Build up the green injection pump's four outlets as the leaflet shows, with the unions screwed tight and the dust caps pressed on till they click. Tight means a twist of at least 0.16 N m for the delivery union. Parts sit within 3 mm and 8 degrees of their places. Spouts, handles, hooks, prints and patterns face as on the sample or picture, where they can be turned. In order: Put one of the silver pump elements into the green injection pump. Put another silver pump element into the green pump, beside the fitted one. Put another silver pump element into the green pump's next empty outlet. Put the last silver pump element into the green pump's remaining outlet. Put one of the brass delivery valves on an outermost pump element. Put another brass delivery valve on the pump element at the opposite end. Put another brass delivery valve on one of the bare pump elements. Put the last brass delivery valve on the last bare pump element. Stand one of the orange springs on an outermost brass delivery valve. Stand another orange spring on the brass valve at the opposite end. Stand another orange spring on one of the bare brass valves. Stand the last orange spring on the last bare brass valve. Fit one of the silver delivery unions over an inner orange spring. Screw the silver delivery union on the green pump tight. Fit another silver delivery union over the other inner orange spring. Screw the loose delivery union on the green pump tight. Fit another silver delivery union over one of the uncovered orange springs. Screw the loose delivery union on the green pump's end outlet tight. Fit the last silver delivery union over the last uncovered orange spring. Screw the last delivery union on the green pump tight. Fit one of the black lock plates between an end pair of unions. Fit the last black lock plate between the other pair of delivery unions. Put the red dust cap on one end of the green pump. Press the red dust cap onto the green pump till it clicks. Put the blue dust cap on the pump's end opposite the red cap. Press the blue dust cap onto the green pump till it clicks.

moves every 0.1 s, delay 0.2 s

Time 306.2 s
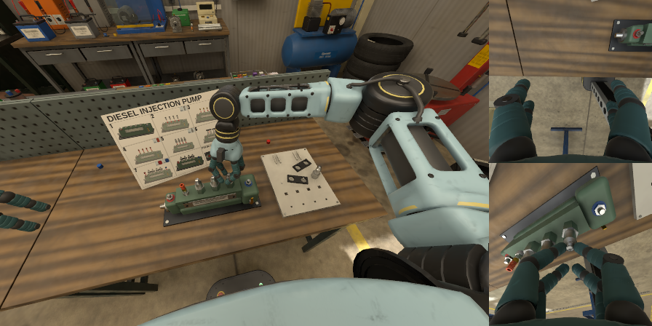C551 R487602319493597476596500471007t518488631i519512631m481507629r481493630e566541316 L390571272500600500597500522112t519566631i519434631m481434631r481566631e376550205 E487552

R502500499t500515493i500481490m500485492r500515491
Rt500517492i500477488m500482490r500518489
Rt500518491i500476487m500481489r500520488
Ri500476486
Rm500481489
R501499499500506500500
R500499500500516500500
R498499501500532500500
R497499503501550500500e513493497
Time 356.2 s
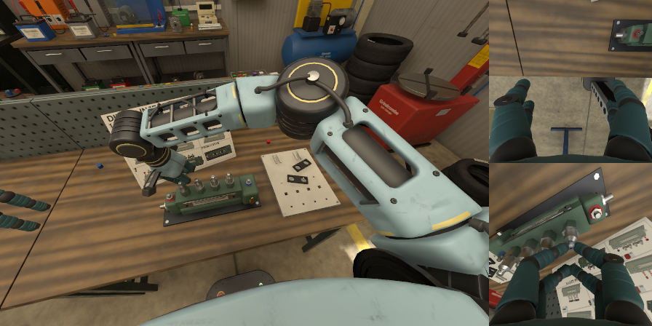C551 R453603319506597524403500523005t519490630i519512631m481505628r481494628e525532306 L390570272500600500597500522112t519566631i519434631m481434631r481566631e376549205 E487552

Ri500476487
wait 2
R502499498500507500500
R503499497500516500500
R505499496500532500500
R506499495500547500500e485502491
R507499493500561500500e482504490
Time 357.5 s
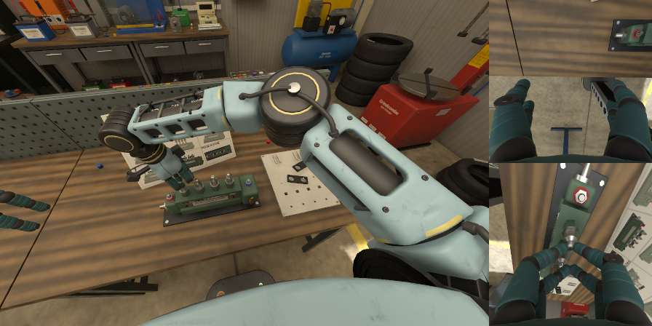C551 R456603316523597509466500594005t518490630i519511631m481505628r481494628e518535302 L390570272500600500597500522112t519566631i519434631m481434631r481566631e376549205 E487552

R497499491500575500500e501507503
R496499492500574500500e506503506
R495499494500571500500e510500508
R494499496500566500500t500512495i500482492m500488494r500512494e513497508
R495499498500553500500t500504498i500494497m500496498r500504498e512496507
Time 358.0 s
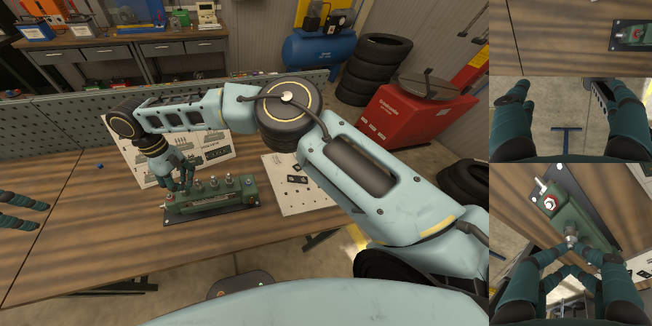C551 R455603312519597484565500576005t518490630i519511631m481505628r481494628e519537303 L390570272500600500597500522112t519566631i519434631m481434631r481566631e376549206 E487552

R497499499500538500500t500499500i500501500m500501500r500499500
R499499500500522500500t501497500i500503500m500503500r500497500
R501499500500508500500t501500500i500501500m500501500r500499500
R503498500500487500500t500499500i500502500m500502500r500498500
R505496501500468500500t500491500i500509500m500511501r500490501
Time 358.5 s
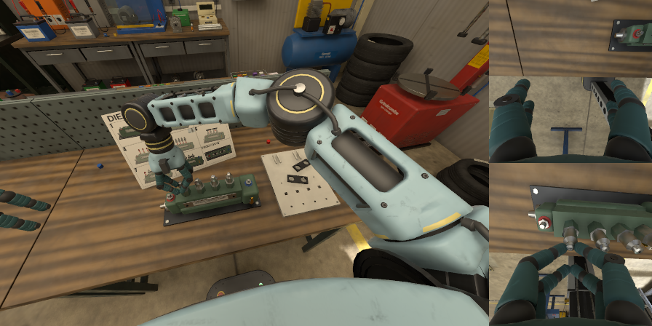C551 R453603310507597476597500525011t518487631i519514631m481507629r481492629e523536305 L390571272500600500597500522112t519566631i519434631m481434631r481566631e376549205 E487552

R507494502500453501500t500484500i500512500m500517502r500485502
R507493503500444500500t500487500i500511500m500516502r500485502e486500489
R507494504500440500500t500494500
R506496505500438500500m500506501r500494501
R505497506500437500500
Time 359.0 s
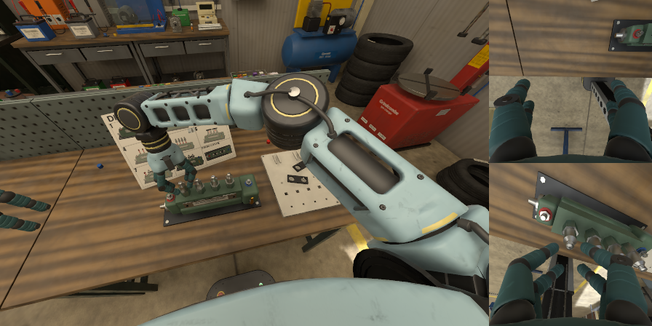C551 R455601312518597482570500571035t518473631i519525631m481522631r481478630e519536303 L390570272500600500597500522112t519566631i519434631m481434631r481566631e376549205 E487552

R504498506500437499500e494497495
R502499506500437499500m500501500e497494496
R501499506500438499500e500492498
R499500506500438499500
R498499506501438499500
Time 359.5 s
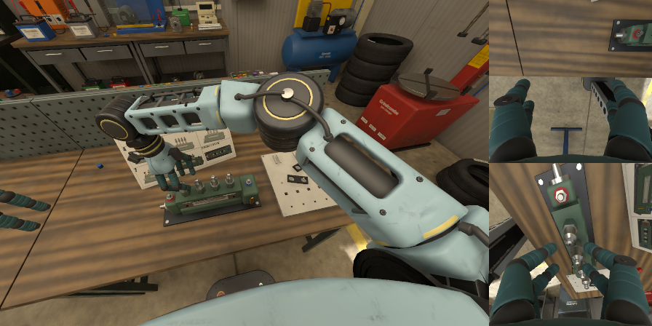C551 R456600315525597503488500599037t518473631i519527631m481526631r481474631e518534301 L390570272500600500597500522112t519566631i519434631m481434631r481566631e376549205 E487552

R497499505501437500500
R496499505500437500500e514494508
R495499503500437500500e516493508
R494499502501438500500e517495509
R494499500501438500500e520496510
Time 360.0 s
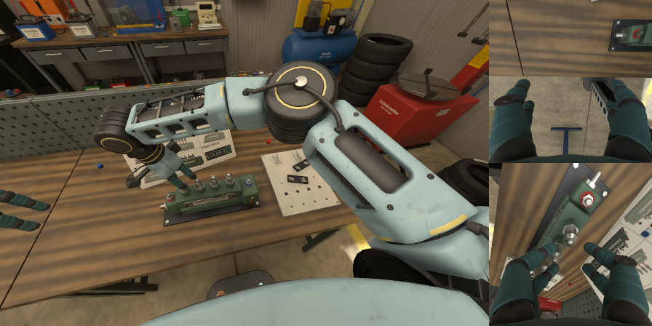C551 R454600318514596523415500552037t518473631i519527631m481526631r481474631e523531304 L390570272500600500597500522112t519566631i519434631m481434631r481566631e376549205 E487552

R494499499501438500500e521500511
R495499498501438500500e522503512
R495500497501438500500e523507512
R496500496501437501500e522509512
R496499494500437501500
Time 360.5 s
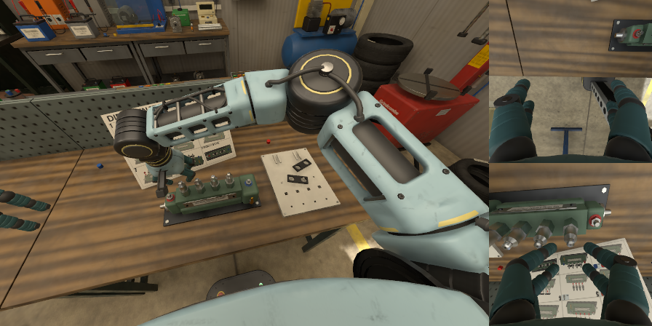C551 R451600318491596526406500466037t518473631i519527631m481527631r481474631e532531309 L390570272500600500597500522112t519566631i519434631m481434631r481566631e376549205 E487552

R497499493500437501500
R498499493500438501500
R499499493501438501500e511519507
R500500492500438501500e507520505
R501500493500442502500e501518503
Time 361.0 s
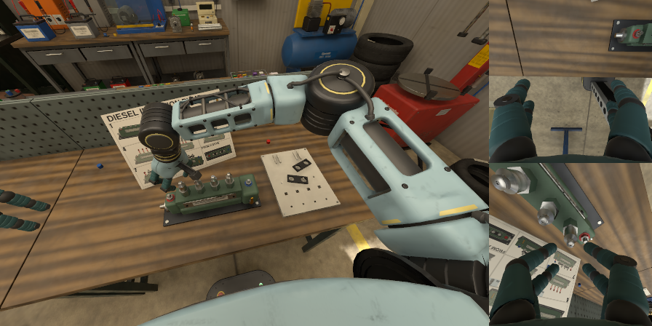C551 R448600316473596509468500405037t518473631i519527631m481527631r481474631e539538313 L390570272500600500597500522112t519566631i519434631m481434631r481566631e376549205 E487552

R502502493500448502500e498516501
R502507495500462501500e496516500
R502513496500477501500e495514500
R502521497500489500500e496514500
R502526498e497514500
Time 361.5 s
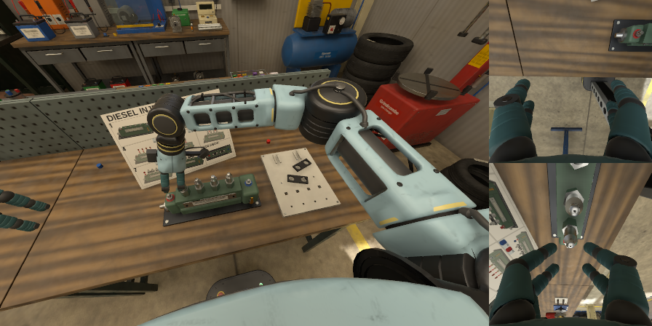C551 R448601313473596488539500408037t518473631i519527631m481527631r481474631e539544314 L390570272500600500597500522112t519566631i519434631m481434631r481566631e376549205 E487552

R502525499e497513500
R502522499t500505500i500495500m500495500r500505500e498510500
R501513500
Rt500505500i500495500m500495500r500505500
Rt500505500i500495500m500495500r500505500
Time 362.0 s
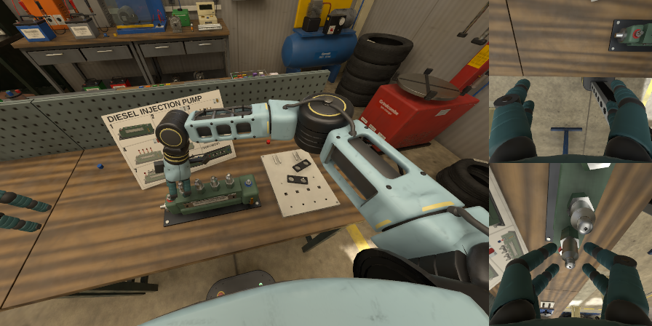C551 R448611313474596486545499411033t518475631i519525631m481525631r481476631e539549314 L390571272500600500597500522112t519566631i519434631m481434631r481566631e376550205 E487552

R502500499t500505500i500495500m500495500r500505500
Rt500505500i500495500m500495500r500505500
Rt501500500i500500499m500495500r500505500
Ri500501500m500495500r500505500
Rm500495500r500505500
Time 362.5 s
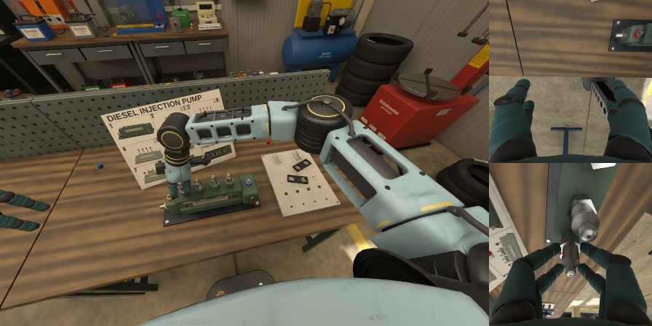C551 R448612313474596486545500411024t518480632i519520632m481517631r481483631e539549314 L390570272500600500597500522112t519566631i519434631m481434631r481566631e376549205 E487552

Rm500495500r500505500
Rm500495500r500505500
Rm500495500r500505500
Rm500495500r500505500
Rm500495500r500505500
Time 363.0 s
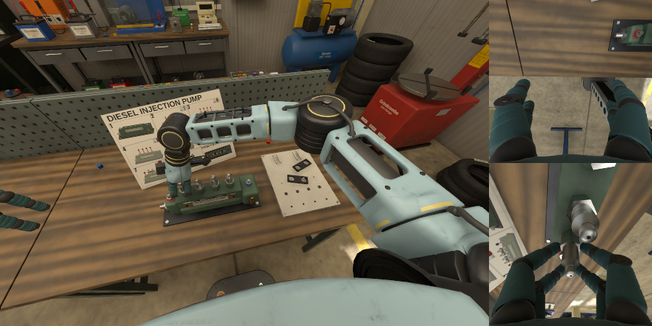C551 R448612313474596486545500411026t519479632i519522632m481511631r481490631e539549314 L390570272500600500597500522112t519566631i519434631m481434631r481566631e376549205 E487552

Rt500506498i500492497m500494497r500506497
Rt500515494i500478491m500482489r500518489
Rt500523490i500467484m500471480r500529480
R501499499t500524488i500465481m500469477r500531477
Rm500470478r500530478
Rt500523489
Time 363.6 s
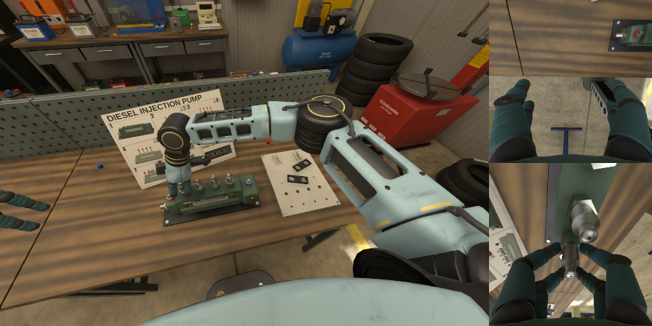C551 R448612313474596486545499411020t519482630i519519630m481505630r481495630e539549314 L390570272500600500597500522112t519566631i519434631m481434631r481566631e376549205 E487552

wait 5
R501499499500506500500
R501499500500513500500
R501499501501522500500
R501499502501528500500
R501499503500532500500
R501499503500533501500e500490500
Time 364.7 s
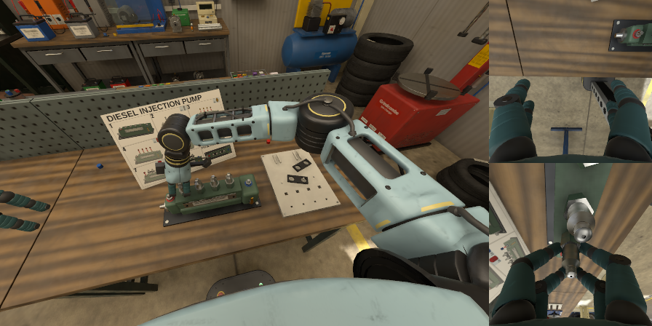C551 R448612313472596491530500405021t519482630i519519630m481505630r481495630e539548314 L390570272500600500597500522112t519566631i519434631m481434631r481566631e376549205 E487552

R501499502500530500500
R501499502500525500500
R501499501500516500500
hold
hold
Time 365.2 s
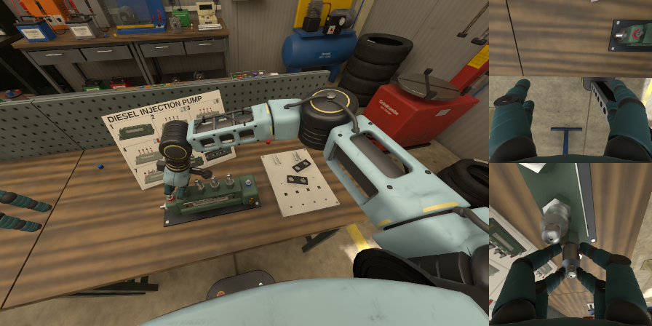C551 R448613315471596502490499401021t518482630i519519630m481505630r481495630e539546314 L390571272500600500597500522112t519566631i519434631m481434631r481566631e376550205 E487552

hold
hold
R501498499501497500500t501518493i500473487m500477485r500523485
R501498498501493500500t500506498i500490497m500492496r500508496
R501497498500490500500t500499500i500501500m500501500r500499500
R501497498500490500500t500497500i500503500m500503500r500497500
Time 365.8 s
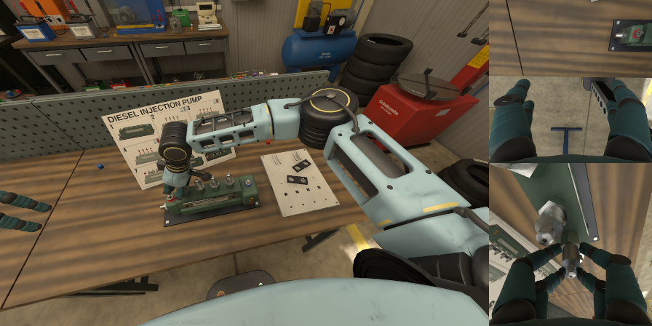C551 R448613315471596503489500401021t518481630i519519630m481505630r481495630e539546314 L390571272500600500597500522112t519566631i519434631m481434631r481566631e376550205 E487552

R501497498500492500500t500495500i500505500m500505500r500495500
Rt500490500i500510500m500517501r500483501
Rt501493500i500508500m500517501r500483501
R501498499t501499500i500502500
R501490499i500498500m500507500r500493500
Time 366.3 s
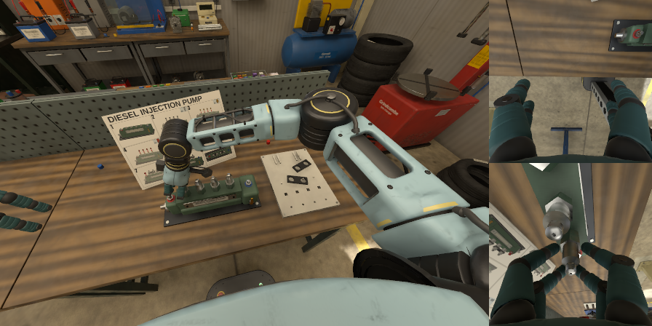C551 R448613314471596500500500400037t518473631i519526631m481516631r481485631e540547314 L390571272500600500597500522112t519566631i519434631m481434631r481566631e376550205 E487552

R501480499r500496500
R502470499e502485499
R502466499e501481498
R503468500
R505473500
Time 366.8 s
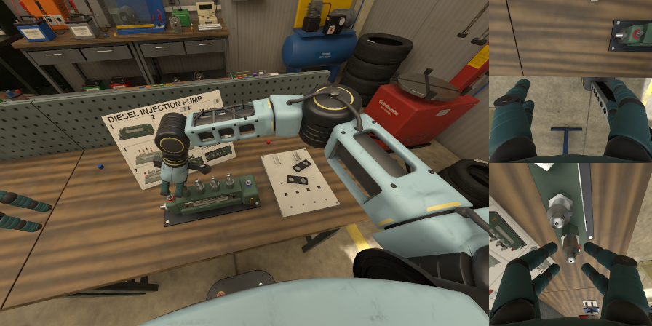C551 R448606314471596500500500400036t519474631i519526631m481526631r481474631e541542314 L390571272500600500597500522112t519566631i519434631m481434631r481566631e376550205 E487552

R514480502500501499500
R525485505500501498500t500499500i500501500m500501500
R539488509500502497500
R551491512500502496500r500499500
R560494514500502495500e547495503
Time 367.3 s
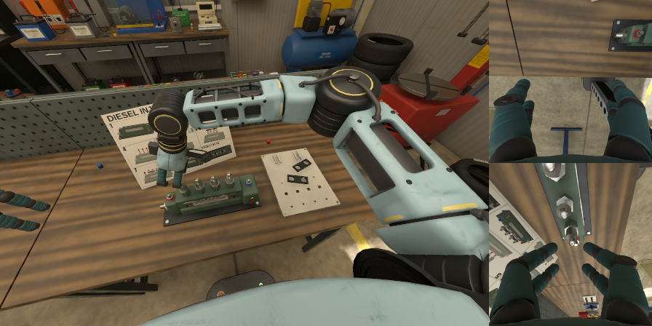C551 R453596316472596500499500400036t519474631i519526631m481526631r481474631e547537315 L390570272500600500597500522112t519566631i519434631m481434631r481566631e377549205 E487552

R565496515500502495500t500499500i500501500m500501500e550495500
R567498515499502494500r500499500e553494496
R568500515499502494500m500501500r500499500
R569500516499502494500
R570501516499502494500t500499500i500501500m500501500r500499500
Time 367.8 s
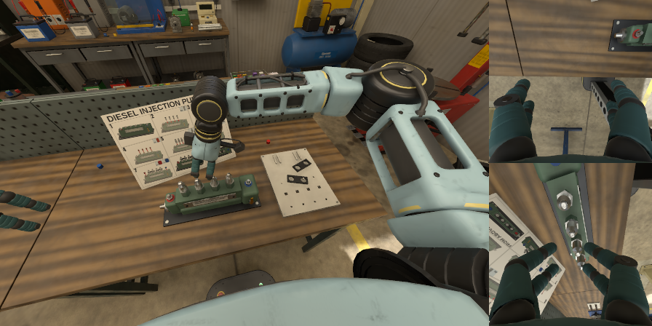C551 R477593322478597501496500400038t519473631i519527631m481527631r481473631e568535314 L390571272500600500597500522112t519566631i519434631m481434631r481566631e376550205 E487552

R570501516499502494500
R570501516500503493500i500501500m500501500r500499500e547502481
R570501516500503493500m500501500r500499500e545500478
R570501516499502493500t500499500i500501500m500501500r500499500
R570503516499502494500m500501500r500499500
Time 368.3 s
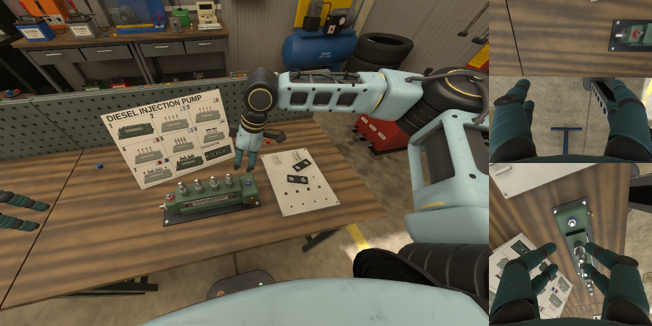C551 R505594329485599501493500400040t519472631i519528631m481528631r481472631e589536307 L390570272500600500597500522112t519566631i519434631m481434631r481566631e376549205 E487552

R568505515499502494500i500501500m500501500r500499500
R565510515499503494500
R561516514499502494500
R556523513500502494500
R549530511500502495500t500499500i500501500m500501500r500499500e519510482
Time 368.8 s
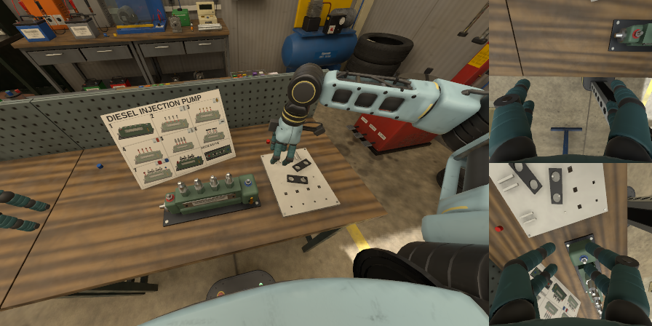C551 R533596336493600500490500401042t519471631i519529631m481529631r481471631e605540297 L390570272500600500597500522112t519566631i519434631m481434631r481566631e376549205 E487552

R541536508
R533539507500501497500
R526541505500501497500
R519542504
R514541502
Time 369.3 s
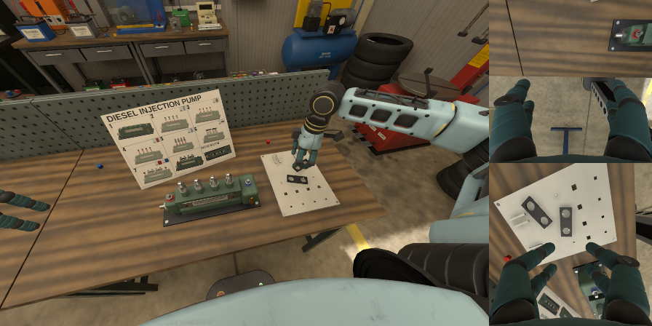C551 R551609341498600500488499401043t519470631i519530631m481530631r481470631e610545292 L390570272500600500597500522112t519566631i519434631m481434631r481566631e376550205 E487552

R510540501
R507538500500500499500
R505536500
R503531500e495504507
R501525499e495504505
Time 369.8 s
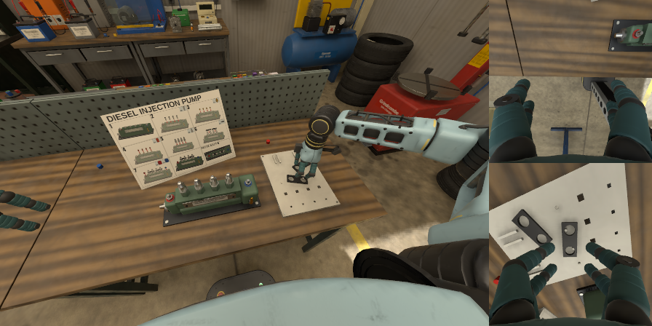C551 R556626342500600499487499401043t519470631i519530631m481530631r481470631e610550293 L390570272500600500597500522112t519566631i519434631m481434631r481566631e376550205 E487552

R500514499e497501504
R500506499501500500500
hold
hold
hold
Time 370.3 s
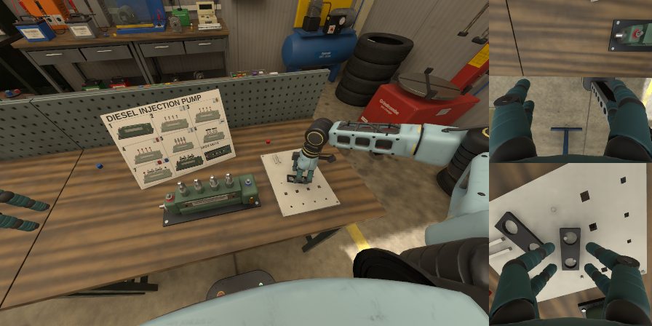C551 R556634342500600500487500401043t519470631i519530631m481530631r481470631e609550294 L390570272500600500597500522112t519566631i519434631m481434631r481566631e376549205 E487552

hold
hold
hold
hold
R499500499
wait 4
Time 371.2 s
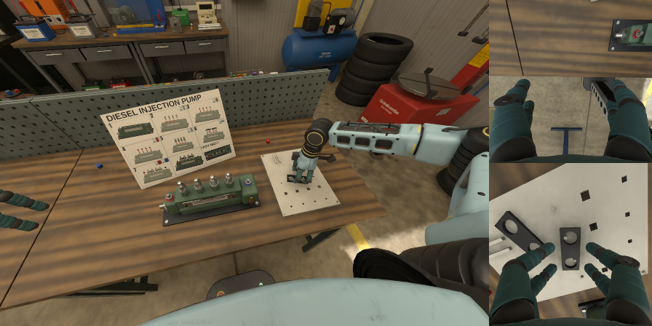C551 R556634342500600500487500401043t519470631i519530631m481530631r481470631e608550294 L390570272500600500597500522112t519566631i519434631m481434631r481566631e376549205 E487552

R500506498
R500511498
R500514498
R500513499
R500510499
R500506499t500505500i500495500m500495500r500505500
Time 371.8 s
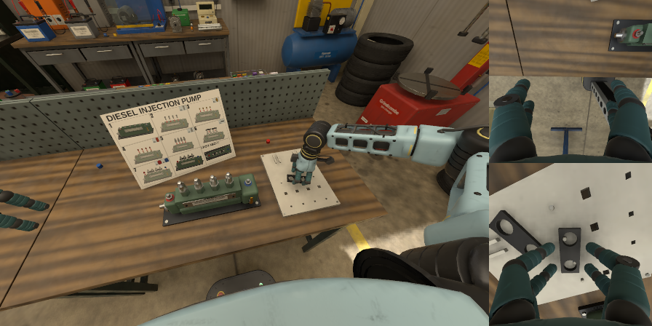C551 R556637342500600500487500401043t519470631i519530631m481530631r481470631e608551295 L390570272500600500597500522112t519566631i519434631m481434631r481566631e376549205 E487552

R501503499t500510500
R501502499t500504500m500495500r500505500
Rt500504500i500495500m500495500r500505500
Rt500499500i500495500m500495500r500505500
Rt500499500m500495500r500505500
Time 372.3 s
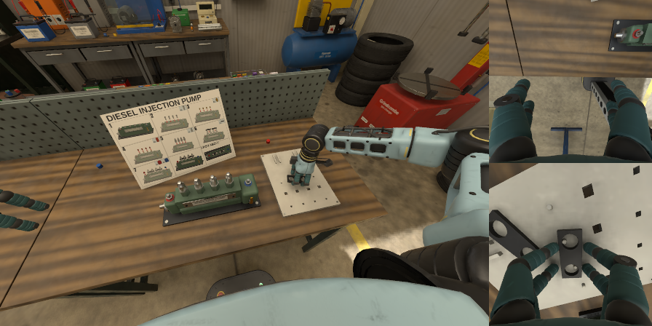C551 R556639342500600500487500401033t519476631i519525631m481526631r481474631e607552295 L390570272500600500597500522112t519566631i519434631m481434631r481566631e376549205 E487552

Rt500502499i500498499m500497499r500502499
Rt500507498i500494498m500493498r500507498
Rt500508498i500492497m500491497r500509497
Ri500491498
Rm500491498
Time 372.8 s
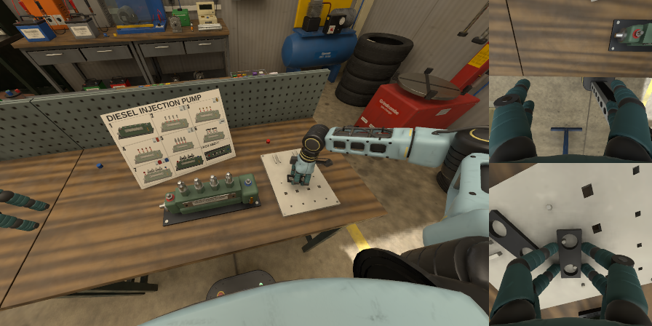C551 R556639342500600500487500401030t519477630i519523631m481523631r481477631e607552296 L390570272500600500597500522112t519566631i519434631m481434631r481566631e376549206 E487552

hold
R501499499
R501491499
R501481499
R499466499
R498454498
R495446497
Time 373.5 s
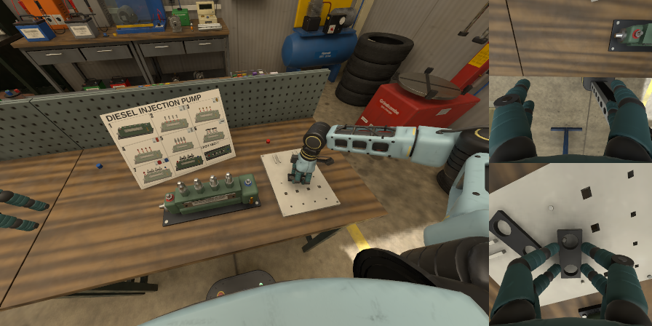C551 R556634342500600500487500401029t519477630i519523631m481523631r481477630e608551294 L390570272500600500597500522112t519566631i519434631m481434631r481566631e376549205 E487552

R492442497500499500500
R487441496e498483501
R481442495499498500500
R474444493499497500500
R467448490499496500500
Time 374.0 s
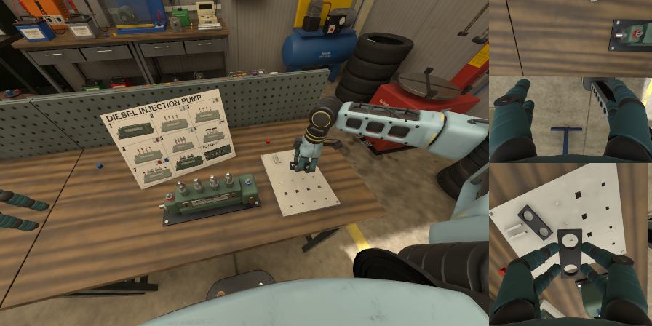C551 R551612341500600500488500401029t519477630i519523631m481523631r481477630e610545292 L390570272500600500597500522112t519566631i519434631m481434631r481566631e376549205 E487552

R458454488500495500500
R451462486500495500500
R444472484500494500500e466481526
R439481483500494500500e459482528
R435489482500493500500e454484528
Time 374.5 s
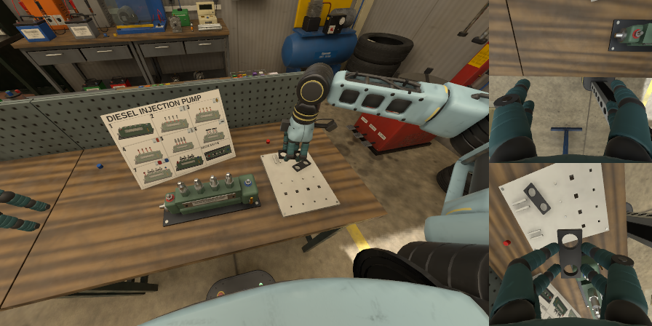C551 R534594336500600500495500400029t519477630i519523631m481523631r481477630e601538300 L390570272500600500597500522112t519566631i519434631m481434631r481566631e376549205 E487552

R433495481500493501500e450489527
R433499481499493501500e446493525
R433500481499493501500e443495522
R433500481500493501500e441496518
R433500481500493501500e439495513
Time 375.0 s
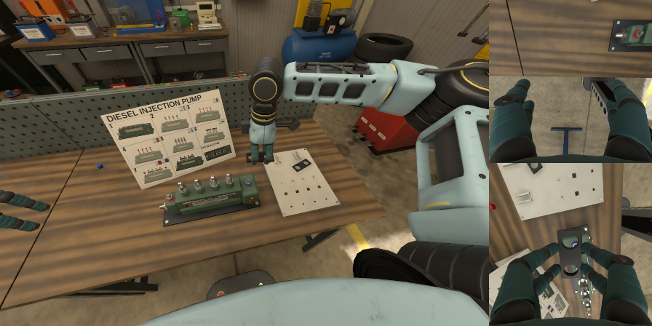C551 R506591329501600500505500400029t519477630i519522631m481523631r481477630e580533311 L390570272500600500597500522112t519566631i519434631m481434631r481566631e376549205 E487552

R434501481500493501500
R436501482500494501500
R439502482500494502500
R442503484501494502500
R447505485501494502500e447504494
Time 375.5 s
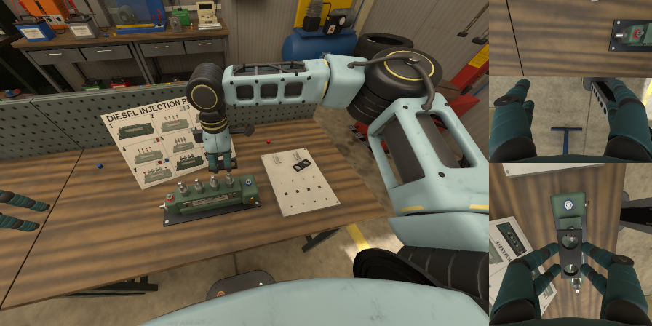C551 R479591322501600499514499401029t519477630i519522631m481523631r481477630e555532314 L390570272500600500597500522112t519566631i519434631m481434631r481566631e376549205 E487552

R452507486500495501500e451505491
R461510489500496501500
R471512492
R483513495
R492513498501499501500
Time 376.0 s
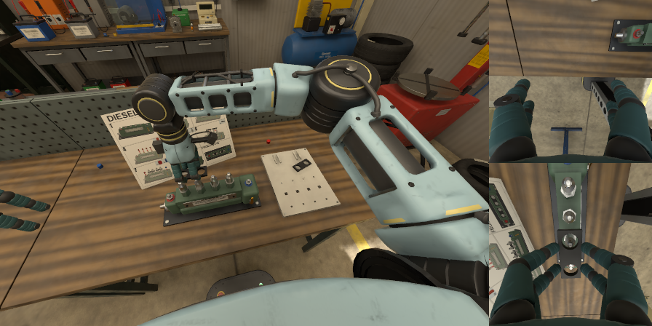C551 R460594316501600499521499402029t519477630i519522631m481523631r481477630e536534311 L390570272500600500597500522112t519566631i519434631m481434631r481566631e377549205 E487552

R498510499
hold
hold
R502500499500500501500
hold
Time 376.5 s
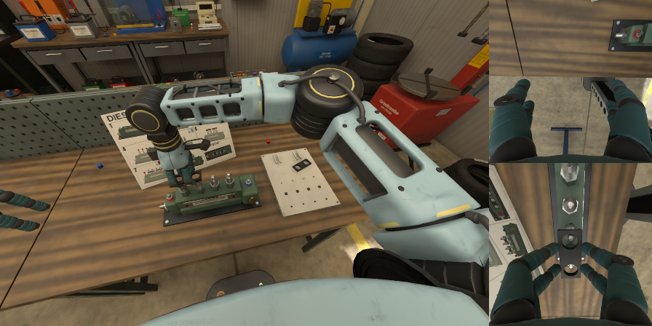C551 R458598316500600500522500402029t519477630i519522631m481523631r481477630e534536311 L390570272500600500597500522112t519566631i519434631m481434631r481566631e376549205 E487552

Ri500490497r500507499
hold
hold
hold
hold
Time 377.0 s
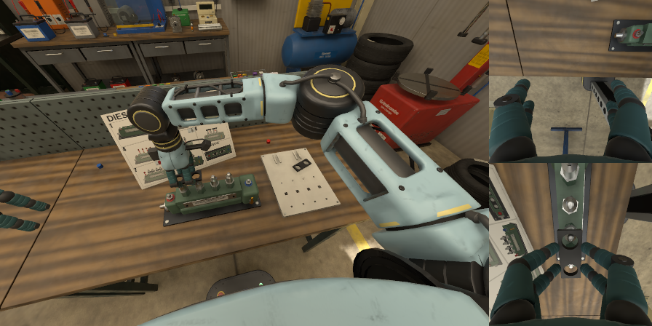C551 R458598316500600500522500402029t519477630i519522631m481523631r481477631e534537311 L390570272500600500597500522112t519566631i519434631m481434631r481566631e376549205 E487552

hold
R502499499
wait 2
R501505499500501500500
R501511499
R501514499
R501514499
R501510498
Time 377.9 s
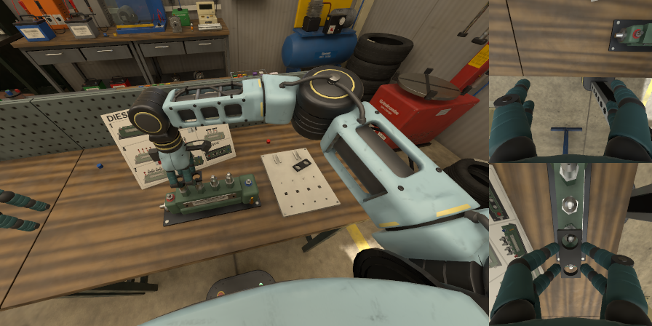C551 R458600316500600500521500402029t519477630i519522631m481523631r481477631e534538311 L390570272500600500597500522112t519566631i519434631m481434631r481566631e376549205 E487552

R501506498
R501503498
R500502499
R501501500
R502501501
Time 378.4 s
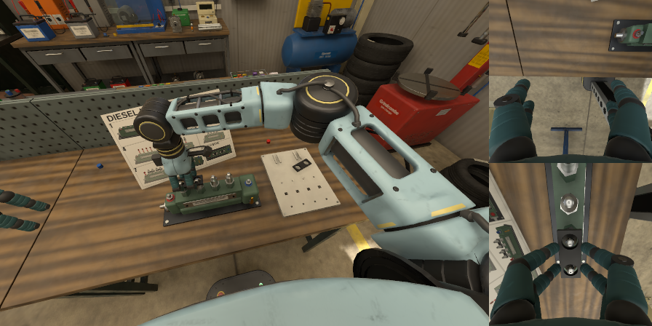C551 R458604316500600500521500402029t519477630i519522631m481523631r481477631e534539311 L390570272500600500597500522112t519566631i519434631m481434631r481566631e376549205 E487552

R503501501
R504501499
R503501498
R501501497
R500501498
